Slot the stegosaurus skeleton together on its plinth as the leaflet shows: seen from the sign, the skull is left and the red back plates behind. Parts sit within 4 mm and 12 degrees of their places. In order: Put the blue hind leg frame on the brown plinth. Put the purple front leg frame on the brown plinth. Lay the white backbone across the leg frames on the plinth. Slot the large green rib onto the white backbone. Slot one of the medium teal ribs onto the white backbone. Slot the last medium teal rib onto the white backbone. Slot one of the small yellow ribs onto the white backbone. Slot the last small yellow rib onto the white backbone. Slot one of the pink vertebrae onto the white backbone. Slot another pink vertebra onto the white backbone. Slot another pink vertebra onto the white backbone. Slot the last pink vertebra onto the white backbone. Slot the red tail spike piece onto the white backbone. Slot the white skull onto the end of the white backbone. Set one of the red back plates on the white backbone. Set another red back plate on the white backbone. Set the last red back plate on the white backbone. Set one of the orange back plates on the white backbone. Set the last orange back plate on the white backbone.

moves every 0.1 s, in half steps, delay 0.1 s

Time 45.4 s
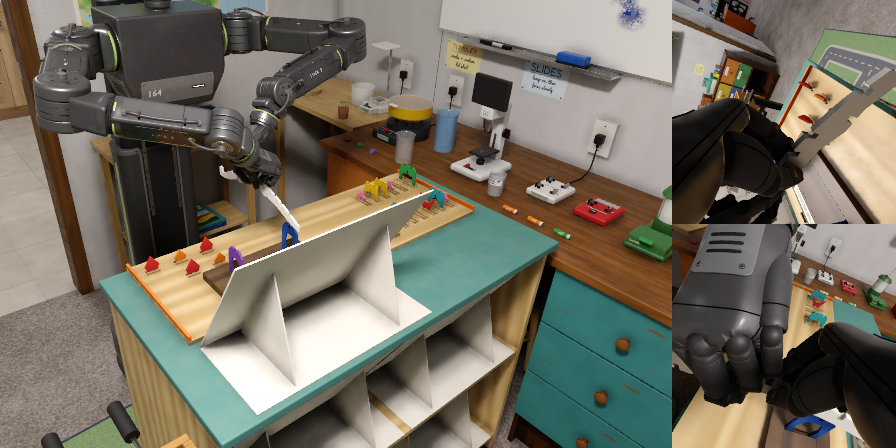C531 R467637515483594529586500550000t512531605i521544606m505545605r491536547l482535543e382587488 L461638522520593469581502558003t513470605i521455606m505455606r492466556l482467550e513579605

Lt500492497i498504498m500502498r500500498l500500498
Lt501487495i498506497m499504497
Lr500500497l501500498
Li498507497m499506497l501499498
Rt501507498i499496499m500497499 Lr500500498
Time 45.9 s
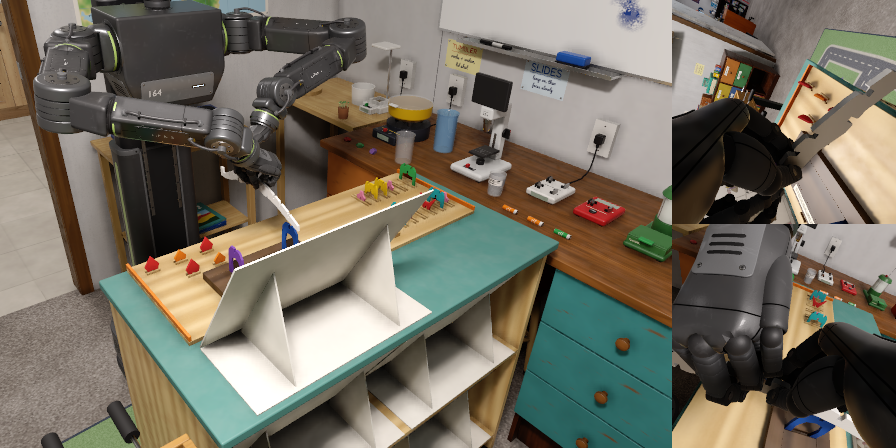C531 R467637515483594529586500550000t512531605i521544606m505545605r491536547l482535543e382587488 L461638522520593469581502558001t513469604i520456606m505455605r492466553l482467548e513579605

R501500497t501500500i500501500m500499500 Lr500500498l500500498
Rt500499500m500501500 Lr500500498l500500498
Rt500499500i500504501m500502500
Rt500499499i500504500m500503499 Lr500500498l500500498
Rt500498500i500504500m500503500
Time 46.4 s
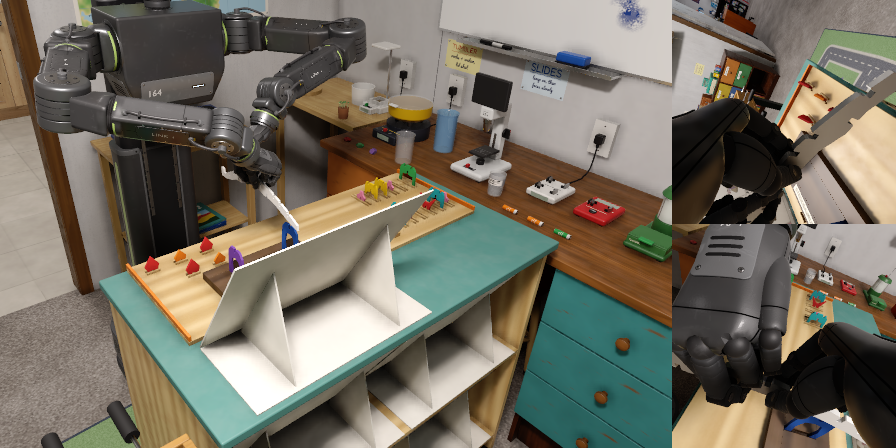C531 R467637515483594529586500550004t512529605i520544606m505546605r491536547l482535543e382587488 L461638522520593469581502558001t512469604i519456605m505456605r492466551l482466546e513579605

R497490495t500493500i500510500m500508500r500499503l500499503
R493474492498504501500i500512500 Lr500499498l500499499
R481454478496512500500t501497499i500510499r500499505l501499505
R461438457492528502500i500503499
R438430436489542501500i500500499l500500502e413436481 L498498492500494500500
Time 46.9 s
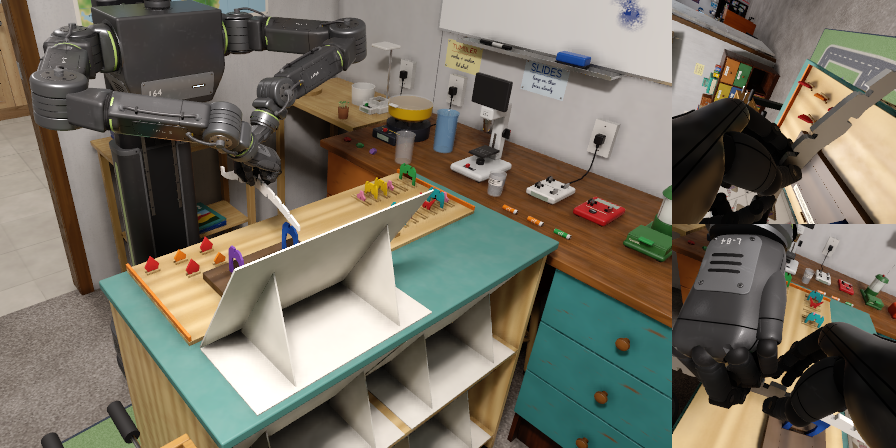C531 R466632513484595528588501547019t512523604i520556606m505555605r491535551l482534547e378583486 L461638522520593469581502558001t512469604i519456605m505456605r492466548l482465544e513579605

R422428419488554502500r500500502l500500501e389430485 L500494484500482500500
R410430410486562503500l500500501e378430493 L504494473503466501500t501488496m500505498r499499499l500499499
R407436405484566504500t500500501r500500502e377436503 L509498461503450501500
R406442401483568502500l500500501e381446512 L513504452501438502500
R404450398481570503500 L514506447500430500500
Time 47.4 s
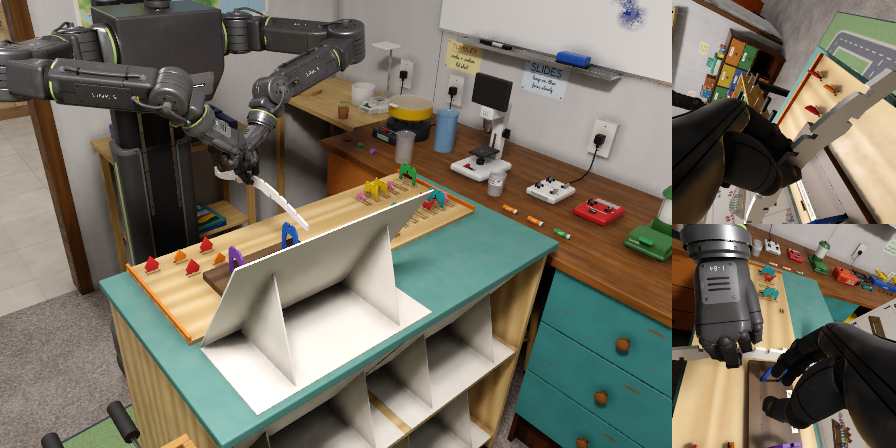C531 R450618497492597523599506509019t513523604i520555605m505555605r491534554l482534549e353570485 L462637518525594475569501573001t512469604i519456605m505455605r491465547l482464543e512581600

R401460397481570503500r500499501 L513508445498426501500
R401470397481570503500 L512508443500426500500
R401484397481570503500 L512512443500426500500
R401502397482572505500e425500525 L514512442499426498500
R405526399482570505500 L515516444499426498500e457508432
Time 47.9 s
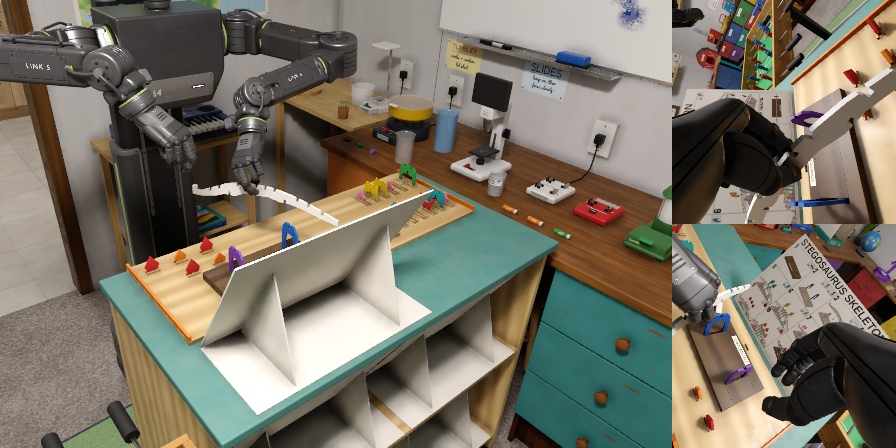C531 R430611477500599512591505460019t513524605i520555605m505555605r491534555l481534549e332568490 L465639508533594491525501597001t512469604i519456605m505455605r491465547l481464543e505587587

R412554404482566505500 L515516444500426500500e449484427
R426586417484554504500 L515518444500426500500e442468422
R441612434487542505500 L515518444502426499500e433462423
R460620456490528503500 L517520443502426499500e425464425
R477610474495516503500 L518522445501426497500e417472427
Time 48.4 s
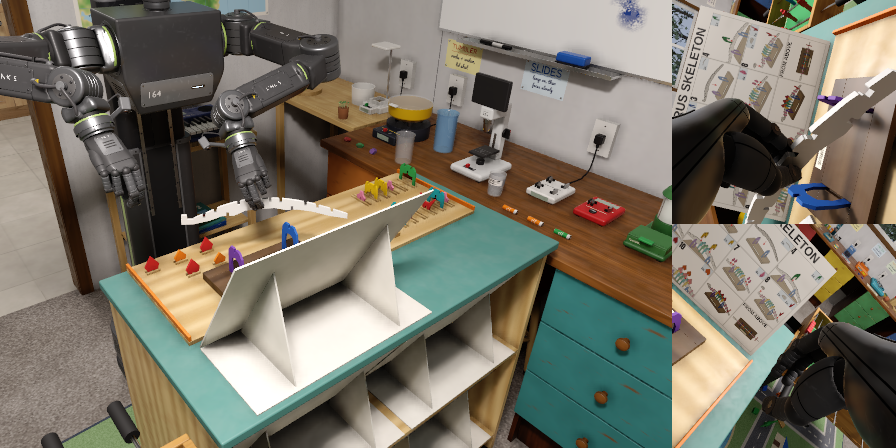C531 R415622461501600503570501429019t513524605i520555605m505555605r491534555l481534549e324573493 L468642499533594507479500598001t512469604i519456605m505455605r491465547l481464543e495584575

R488584486496508502500 L516522450499434498500e422488435
R494552494 L514524458499444498500e432504450
L509522470499460498500e451508468
R499510498500500500500 Le472506481
L501508490
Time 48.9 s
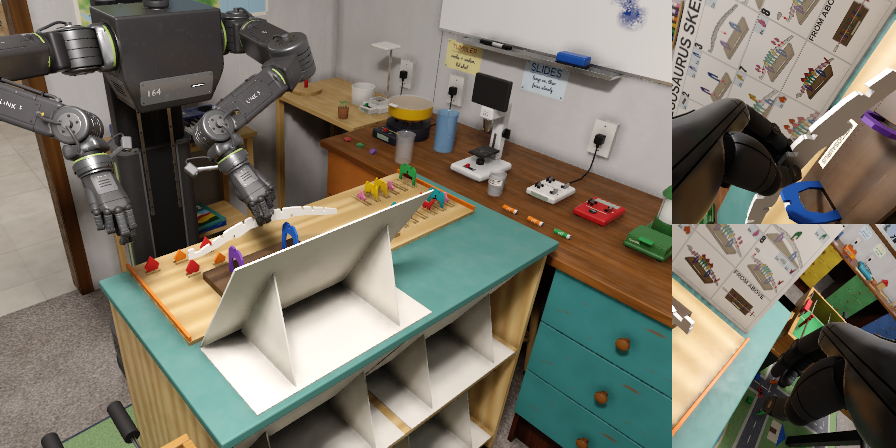C531 R412637458500600500564500424019t513524605i520555605m505555605r491534555l481534549e325576492 L470647490526594521438500578001t512469604i519456605m505455605r491465547l481464543e479582562

hold
hold
hold
hold
L498508496499500498500
L499512498496498497500i499506498m500506497r500499500
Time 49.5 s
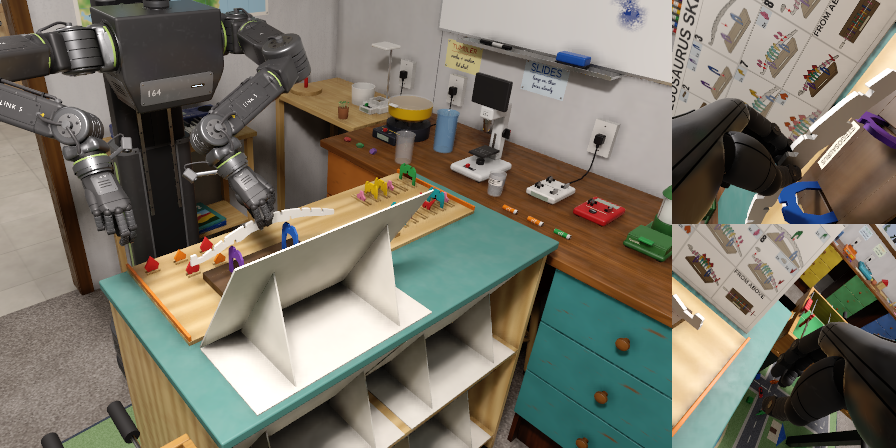C531 R412637459500600500564500424019t513524605i520555605m505555605r491534555l481534549e325576492 L471647490527594521436500577001t512469604i519456605m505455605r491465547l481464543e478582561

L499516498494498497500
L501516497494498497500
L500514496495498496500
L500514496
L498512496
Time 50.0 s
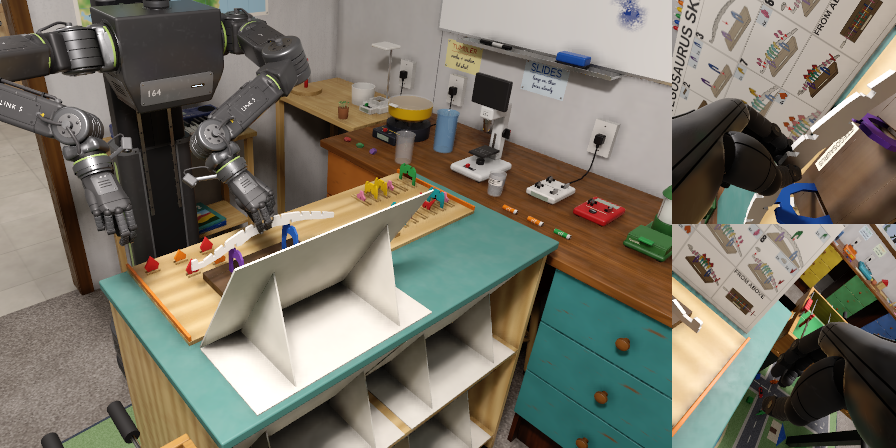C531 R412637459500600500564500424019t513524605i520555605m505555605r491534555l481534549e325576492 L471649490528594518435505576000t512469604i520456606m506455605r491464547l482464543e478584561

L499512498
L499510498
L501512497
L501512497
L500514496
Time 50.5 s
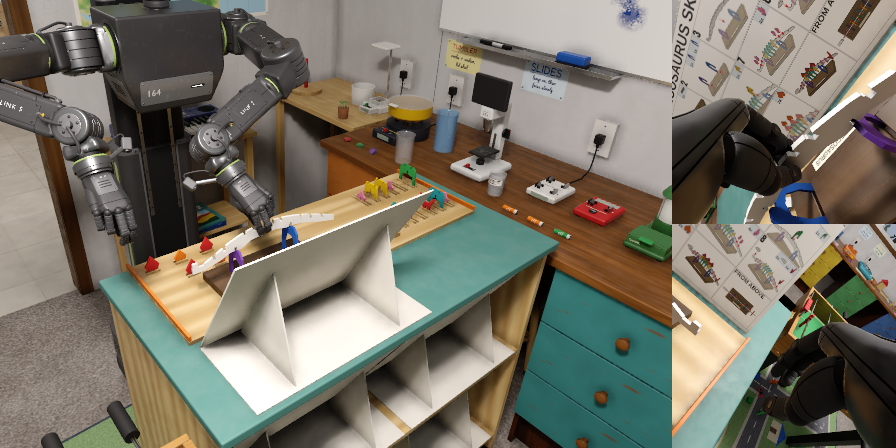C531 R412637459500600500564500424019t513524605i520555605m505555605r491534555l481534549e325576492 L471651490529594518435505576000t512469604i520456606m506455605r491464547l482464543e478585561

L500514496
L500514496
L501514497
L501514497e508514507
L501514497
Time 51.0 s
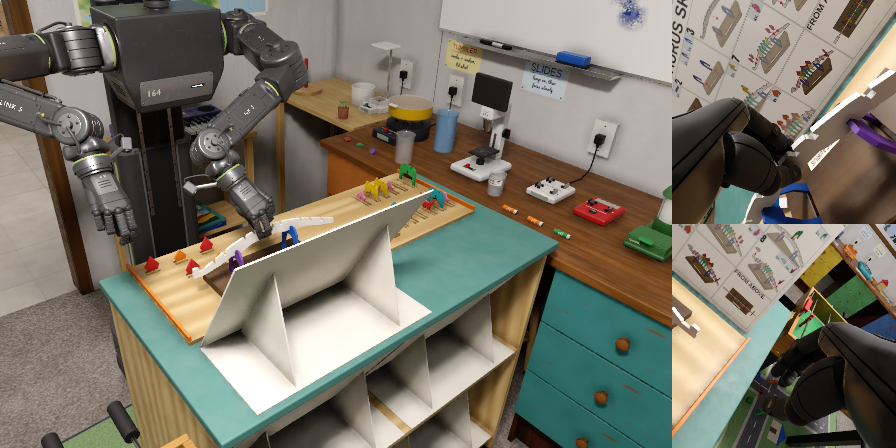C531 R412637459500600500564500424019t513524605i520555605m505555605r491534555l481534549e325576492 L470654490529594518435505576000t512469604i520456606m506456605r491464547l482464543e477587561

hold
hold
hold
hold
Lt503488496m499507496
hold
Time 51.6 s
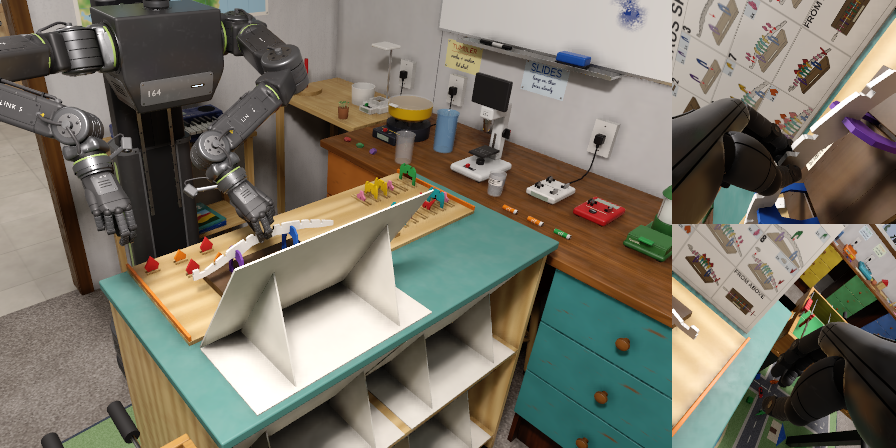C531 R412637459500600500564500424019t513524605i520555605m505555605r491534555l481534549e325576492 L471655490529594518435505576000t512469604i520456606m506456605r491464547l482464543e477589561

L499504498
hold
hold
L500504496
hold
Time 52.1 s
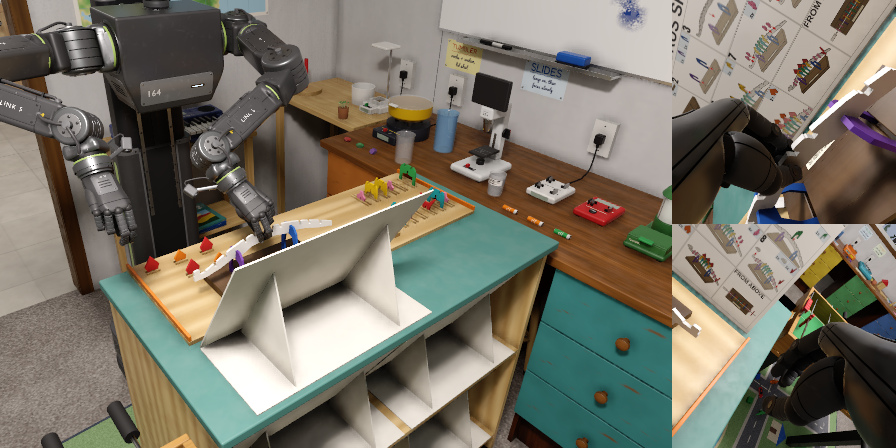C531 R412637459500600500564500424019t513524605i520555605m505555605r491534555l481534549e325576492 L471655490529594518435505576000t513469604i520456606m505456605r491464547l482464543e477589561

hold
hold
Lt501493498i499503499m500503499
L501502497t500499500i500501500m500501500
Lt500501500i500499500m500499500
Lt500501500i500498500m500498500
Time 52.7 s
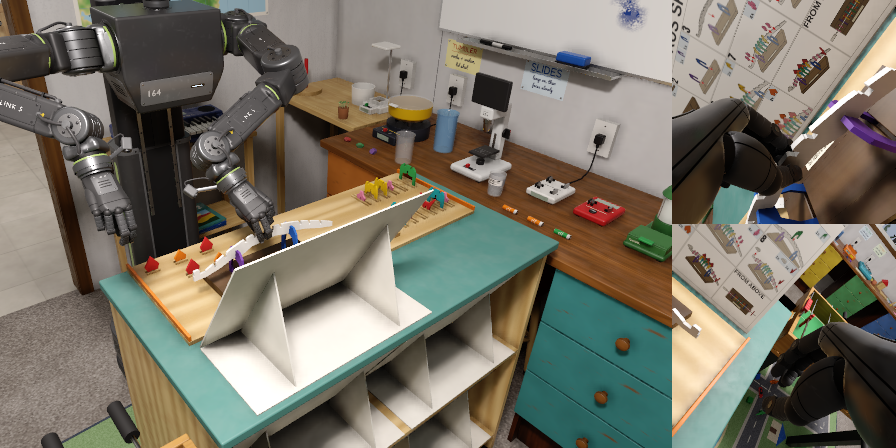C531 R412637459500600500564500424019t513524605i520555605m505555605r491534555l481534549e325576492 L471655490529594518435505576002t513470605i520455606m505455606r491464547l482464543e477589561

L499502498t500502500i500498500
L499496498t500502500i500497500m500497500
L503478501t500507500i500490500m500491500r500500501l500501501e513472507
L509458509t500512500i500485500m500486500r500502505l501502503e524452510
L529448532497502504500t500516500i500483500m500483500r500501504l501502505e548424531
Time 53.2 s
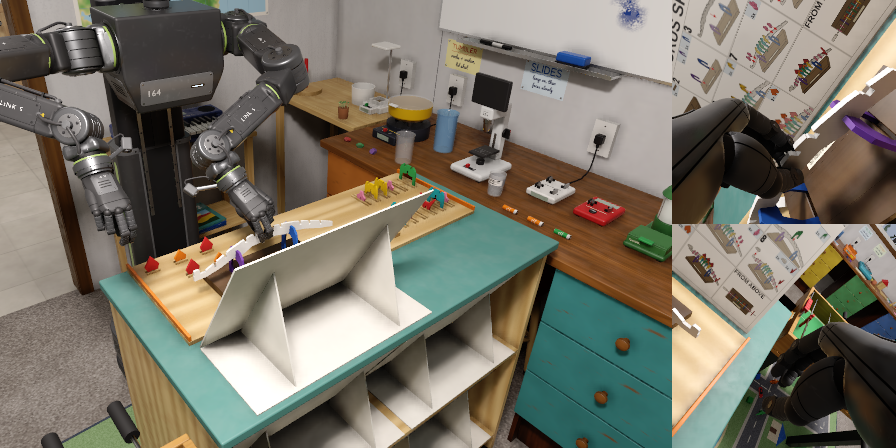C531 R412637458500600500564500424019t513524605i520555605m505555605r491534555l481534549e325576492 L471654490529594518435505576010t512474605i520451606m505450605r491464547l481465543e478588561

L549448562t500518500i500483500m500483500l500501503e570406553
L572460591497500506500t500518500i500483500m500483500r500502503e588402578
L583472607496500509500t500518499i500483499m500483499r500502503l500500501e592414594
L590484615497498511500t500516498i500486499m500483499e593430609
L591492617497498511500m500488500l501500501e589448618
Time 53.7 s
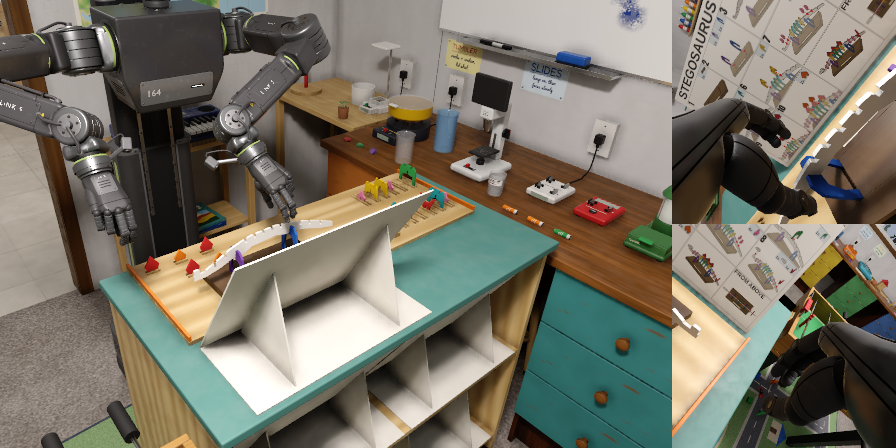C531 R412637459500600500565500424019t513524605i520555605m505555605r491534555l481534549e325576492 L481644503527595515436506577064t512500605i520423606m505423605r491467553l481467547e491571571

L591500617499500510500t500505499i500494499r500499501l500500501e585468627
L591504617499500510500l500500501e578480635
L591506617498500508500r500499501l500500501e571492644
L589508618496500509500e564510656
L588512616496500509500l501500501e559538673
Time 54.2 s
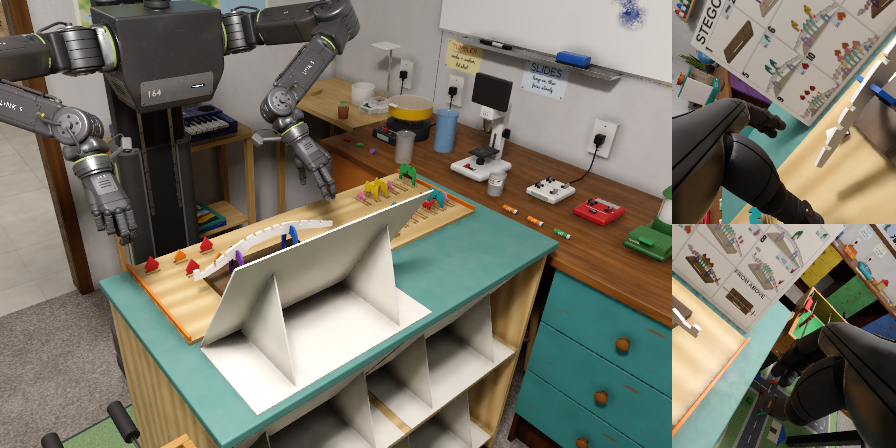C531 R412637459500600500565500424019t513524605i520555605m505555605r491534555l481534549e325576492 L500644526520597512436504577081t512510603i520412605m505411605r491466555l482467549e507564595

L588514616496500509500e545554680
L590516615496500509500e528568687
L591516617496500509500e508566682
L591518617498500508500e490554676
L591518617497500506500e476540661
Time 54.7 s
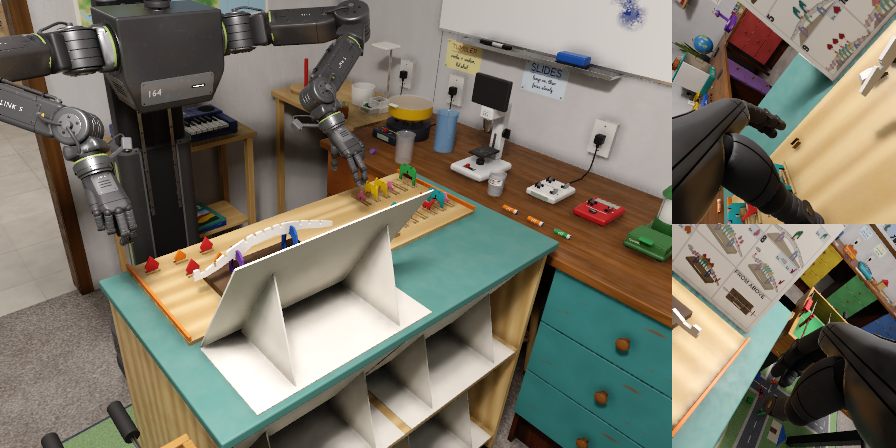C531 R412637459500600500565500424019t513524605i520555605m505555605r491534555l481534549e325576493 L518646550514599508436503577081t512510603i520412605m505411605r491466555l482467549e517574630

L590518615495500507500e464536647
L590520615495500507500e457534635
L590524615496500509500
L590524615495500507500
L590524615495500507500
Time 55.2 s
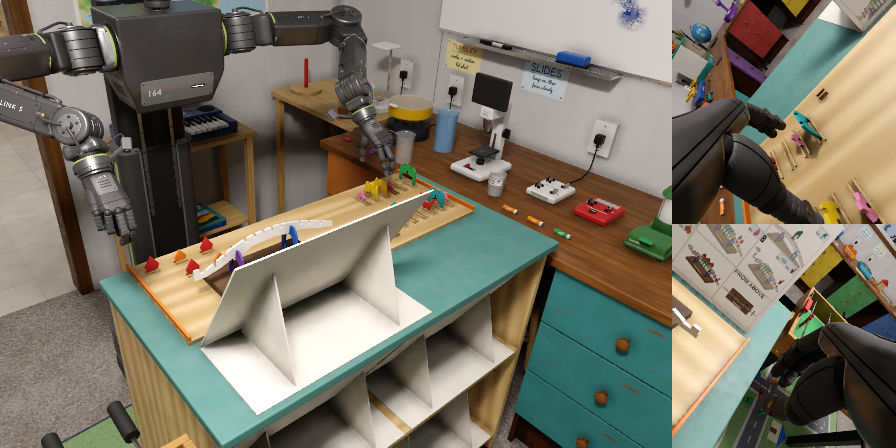C531 R412637459500600500565500424019t513524605i520555605m505555605r491534555l481534549e325576493 L538650576507600505436501577081t512510603i520412605m505411605r491466555l482467550e509583663

L590526615495500507500
L590528613495498507500
L586532608495498507500
L573532593
L557530572497500504500
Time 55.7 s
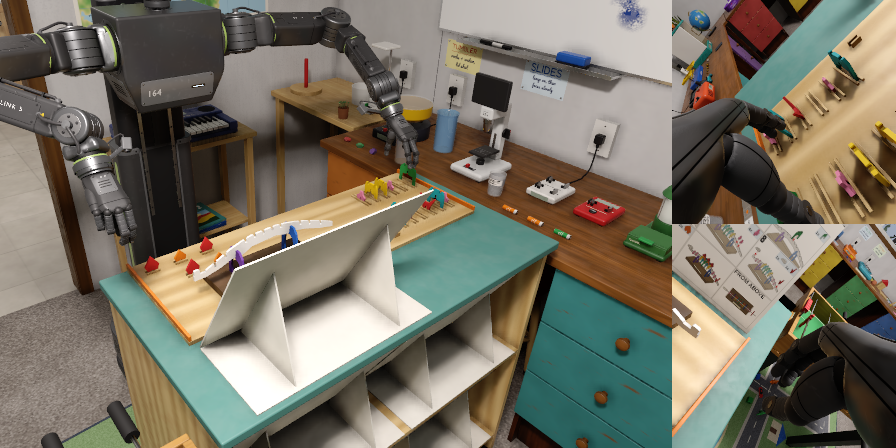C531 R412637459500600500565500424019t513524605i520555605m505555605r491534555l481534549e325576493 L556656598501600501436500577081t512510603i520412605m505411605r491466555l482467550e503585673

L535522544
L518512520500500500500
hold
hold
hold
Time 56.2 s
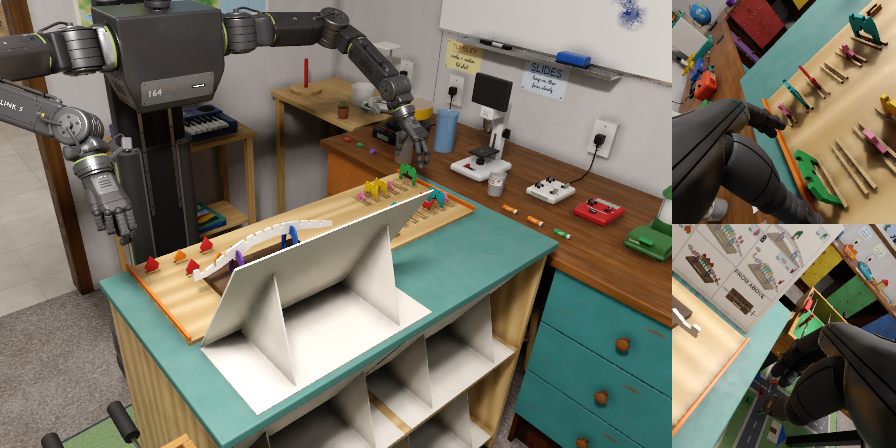C531 R412637459500600500564500424019t513524605i520555605m505555605r491534555l481534549e325576493 L562659606500600500436500577081t512510603i520412605m505411605r491466555l482467550e502586674

hold
hold
hold
L495500496
hold
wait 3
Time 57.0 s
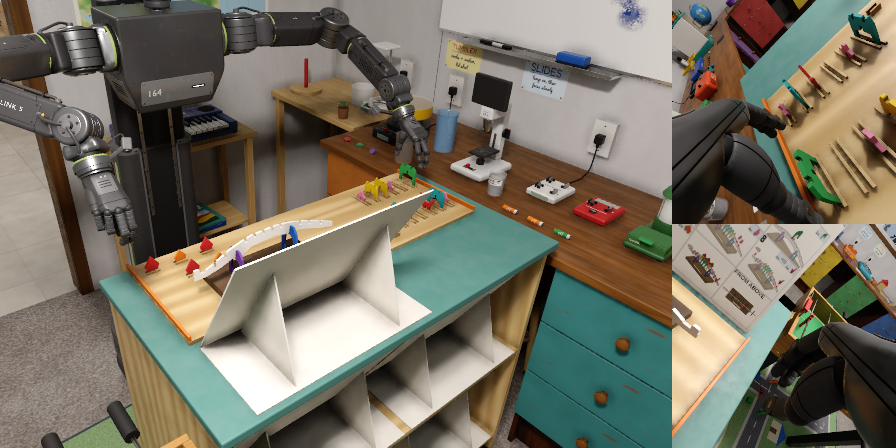C531 R412637459500600500564500424019t513524605i520555605m505555605r491534555l481534549e325576493 L562659606500600500436500577081t512510603i520412605m505411605r491466555l482467550e502586674

Li499500500m499506500
Li496500500m499525496
Li494499499m499544479
Lt500501500i494499499m500542465
Lm501524464
Lm501508479
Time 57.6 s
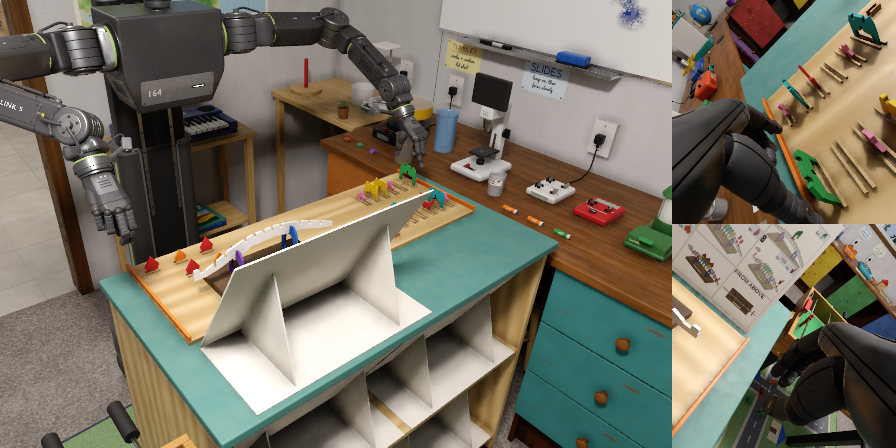C531 R412637459500600500564500424019t513524605i520555605m505555605r491534555l481534549e325576493 L562659606500600500436500577061t512511603i513413605m505462572r491466555l482467550e502586674

hold
Li500498499m500500497
L498504496t500497501i500503501m500500498
L498522496t500492502i500509501
L498542496t500489501i500512500
L499546498t500488500
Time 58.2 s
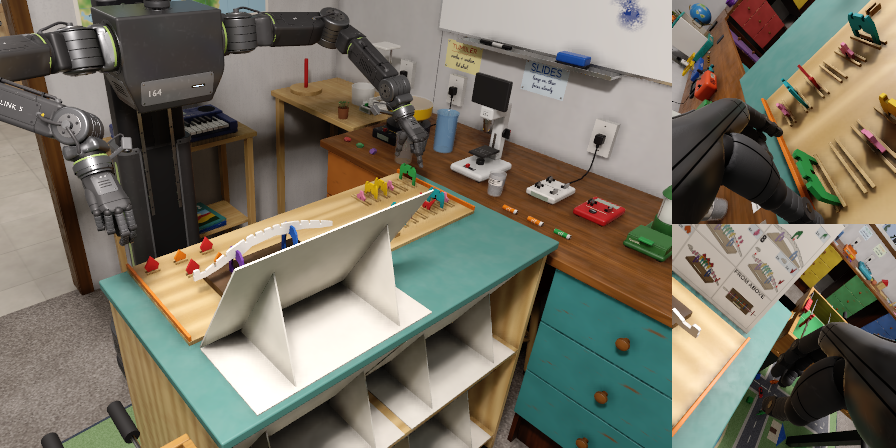C531 R412637459500600500564500424019t513524605i520555605m505555605r491534555l481534549e325576493 L562661606500600500436500577051t512506605i513421607m505463562r491466555l482467550e503586673

L498540496t500490499
L498526496t500498500i500497499
L498516496t500492500i500506500m500500498r500500499l500500499
Lm500500497r500500497l500500498
hold
